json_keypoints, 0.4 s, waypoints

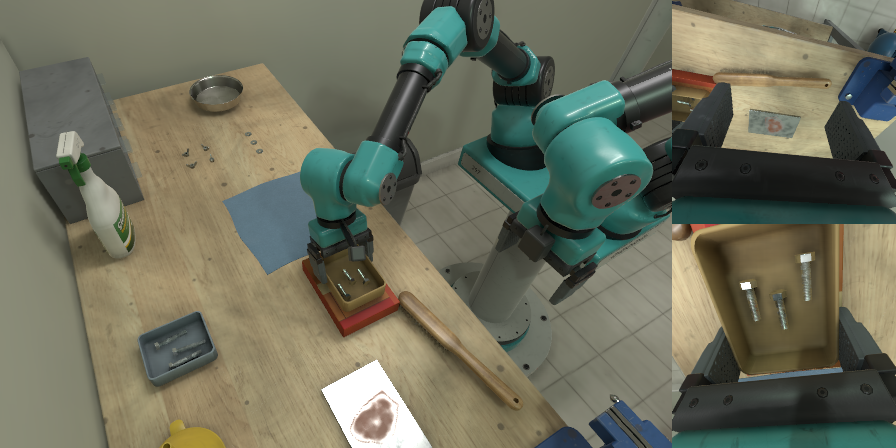R 733 35 60, 1 29 -96, 100 -2 0, 89. L 559 274 223, 0 0 -100, 0 100 0, 94. Camera 1002 437 732, -35 -56 -76, -86 51 2
{"right": {"points": [731.3, 0.1, 175.1, 678.2, 35.8, 60.0, 786.9, 33.7, 60.5]}, "left": {"points": [559.4, 273.7, 343.2, 559.4, 330.7, 223.2, 559.4, 216.7, 223.2]}}

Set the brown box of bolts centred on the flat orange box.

{"right": {"points": [730.7, -4.5, 173.0, 678.9, 31.9, 58.0, 785.5, 28.7, 58.5]}}
